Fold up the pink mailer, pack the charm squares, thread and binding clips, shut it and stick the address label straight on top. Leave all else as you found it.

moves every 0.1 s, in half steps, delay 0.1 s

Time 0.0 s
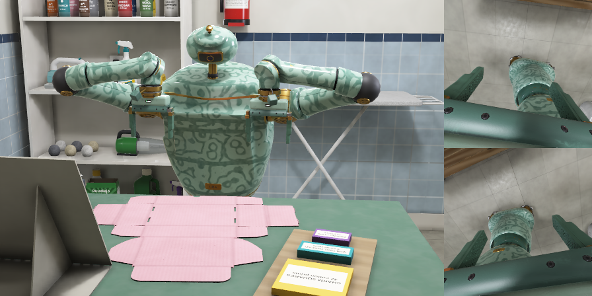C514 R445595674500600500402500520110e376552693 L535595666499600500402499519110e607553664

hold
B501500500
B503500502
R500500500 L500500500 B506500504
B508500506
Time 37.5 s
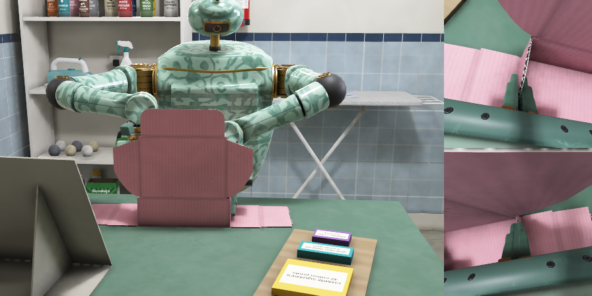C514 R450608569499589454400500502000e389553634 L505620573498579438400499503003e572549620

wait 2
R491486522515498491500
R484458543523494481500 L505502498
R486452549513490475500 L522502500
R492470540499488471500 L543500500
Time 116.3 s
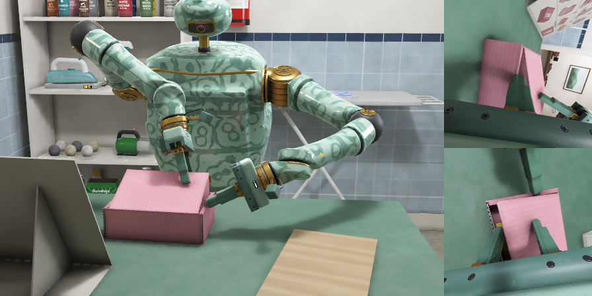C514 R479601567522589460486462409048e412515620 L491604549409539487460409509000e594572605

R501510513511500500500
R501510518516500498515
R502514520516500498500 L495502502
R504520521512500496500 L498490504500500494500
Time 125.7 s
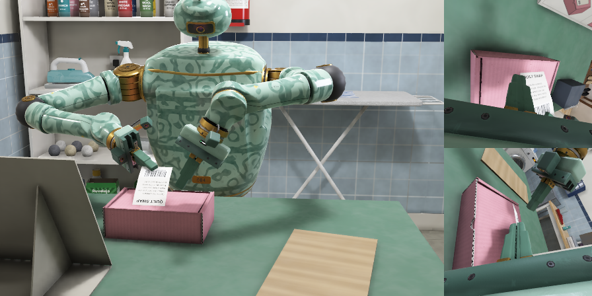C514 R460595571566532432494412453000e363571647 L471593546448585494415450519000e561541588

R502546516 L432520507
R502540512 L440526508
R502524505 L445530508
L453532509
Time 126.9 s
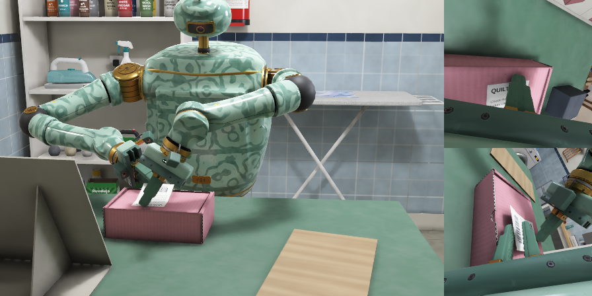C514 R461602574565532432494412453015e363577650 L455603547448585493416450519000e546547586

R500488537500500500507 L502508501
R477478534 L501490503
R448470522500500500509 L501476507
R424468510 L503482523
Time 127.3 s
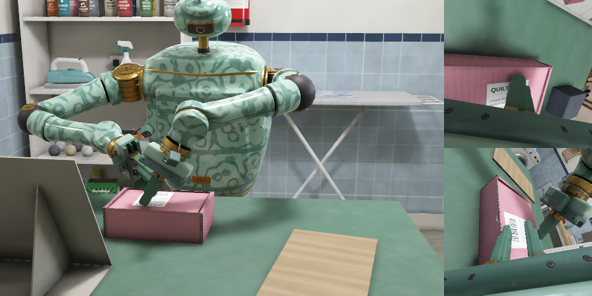C514 R455598580565532431494412453031e358573657 L455601548448585494416450519000e546545586

R412470503500500500509 L507504535
R406474498 L505522526e510494502
R408476497500498500510 L502522510
R422480496 L501502503
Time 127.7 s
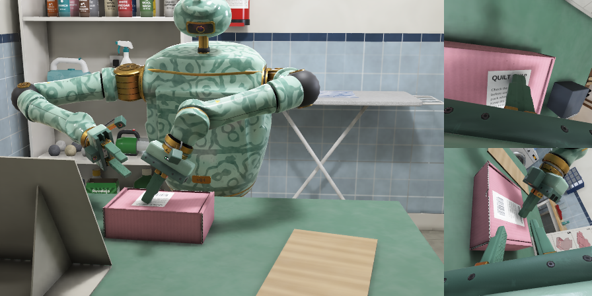C514 R436593580566533432495412453050e352557669 L455603552448585493416450519000e548543587

R437482496499500497500 L502488505501500498500
R446484495 L500476504
R460488498 L503482514
R480496501 L505504530
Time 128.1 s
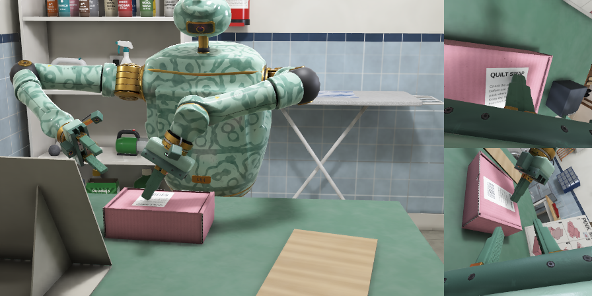C514 R424589579566531432493412453050e351543672 L456600554449586493415451519000e549541587

L505520530
L502522516
L502506505
L502478505
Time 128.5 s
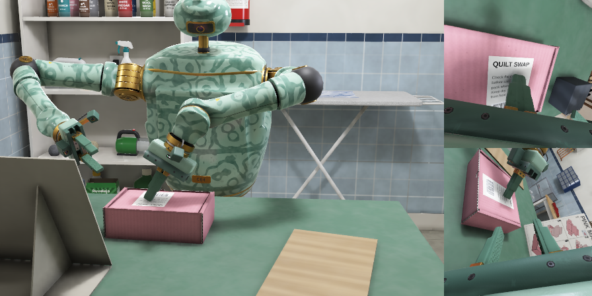C514 R423590579566532432494412453050e351543672 L456603558449586493415451519000e551541587

L502478516
L504496532
L506518533
L504524517
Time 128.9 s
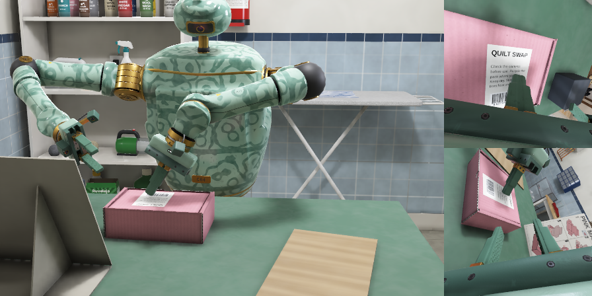C514 R423590579566532432494412453050e351543672 L457603563449586493415451519000e552539588

L500506506
L500478504500500500500
L502478516
L506496533
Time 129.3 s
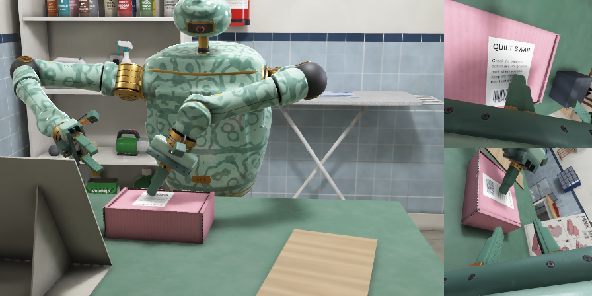C514 R423590579566532432494412453050e351543672 L457601564449586493415451519000e553538588

L506516533
L502524516
L500520504
hold
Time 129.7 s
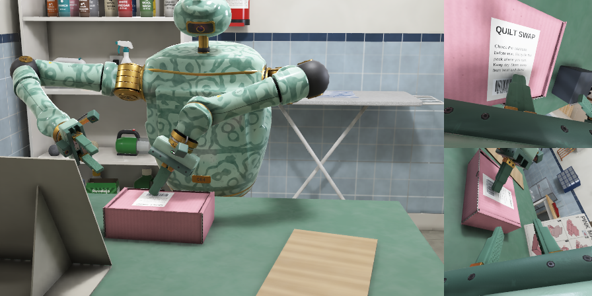C514 R423590579566532432494412453050e351543672 L458604568448585493415450519000e554538588

hold
L502504501
R500498500 L504478502e505480504
L513448499501500498515
L540438497499500497500
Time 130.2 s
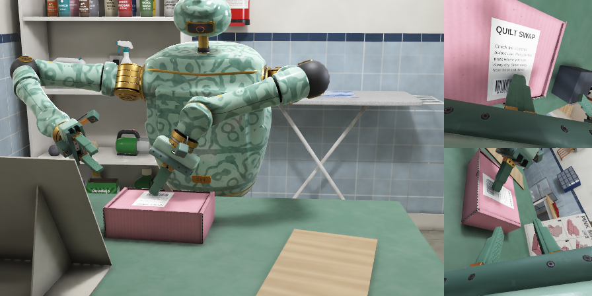C514 R423590579566532432494412453050e351543672 L458601568449586493415450519000e555535589

L571446497498500495520
L588458495499498493500
L595462496499498493516
L595464496499500493500
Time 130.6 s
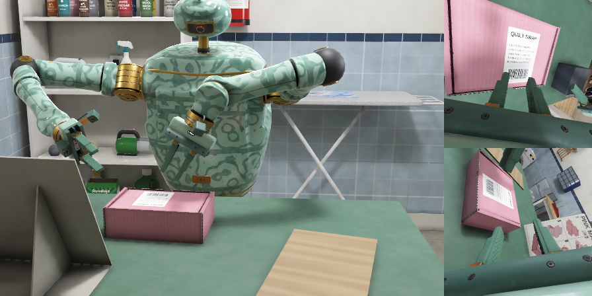C514 R423590579566532432494412453050e351543672 L473590568452587492413454519043e570529594

L595462496499500493515
L596462494499500491500e570480540
L590466496499500491500e562486539
L557478498e539494525
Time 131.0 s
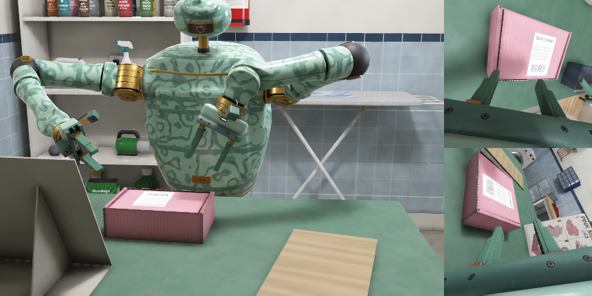C514 R423590579566532432494412453050e351542672 L493583567456589490411458519061e585526602

L522494500
hold
hold
hold
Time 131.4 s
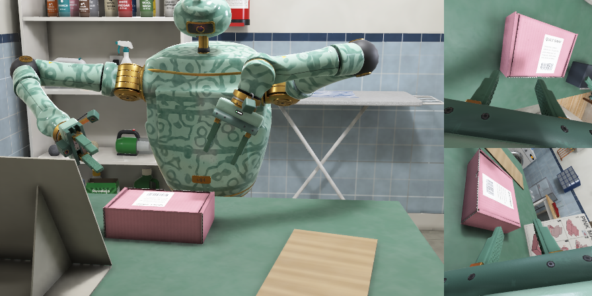C514 R423590579566532432494412453050e351543672 L498581567457590490411460519061e587526603

hold
hold
hold
hold
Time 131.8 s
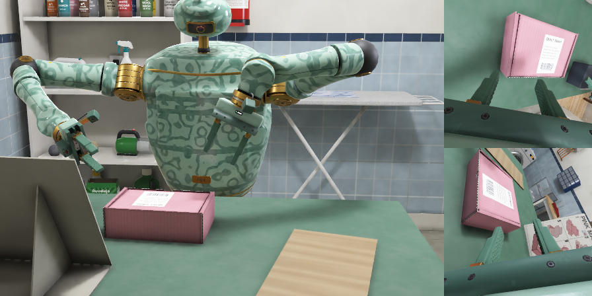C514 R423590579566532432494412453050e351543672 L498581567457590490410460519061e587526603

hold
hold
hold
hold
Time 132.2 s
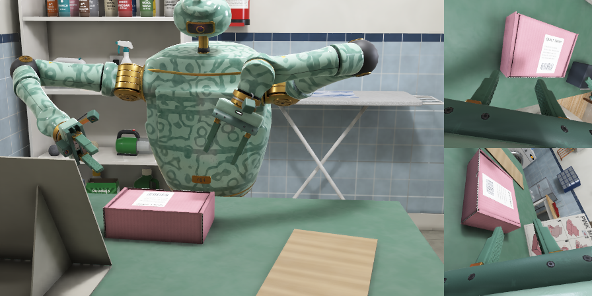C514 R423590579566532432494412453050e351543672 L498581567457590490410460519061e587526603

done
